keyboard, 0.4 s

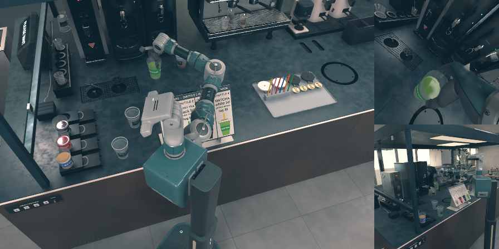R -190 1088 1379, -1 100 0, -42 0 91, 73, tips 15 3 125, 23 94 127, 6 89 126, -10 43 56, -22 42 51. Base. Camera 1438, 0 77 64, 100 0 0

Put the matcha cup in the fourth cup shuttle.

> x15 B 88 79 4.9
